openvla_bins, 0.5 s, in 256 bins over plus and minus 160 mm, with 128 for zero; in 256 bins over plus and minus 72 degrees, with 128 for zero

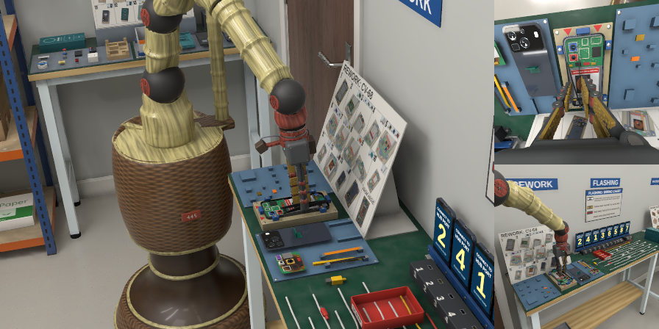R 137 87 1774, 16 87 47, -15 -44 88, 21. Base. Camera 1782, -7 -88 -48

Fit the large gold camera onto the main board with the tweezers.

129 130 128 129 124 136 29 128 128 128
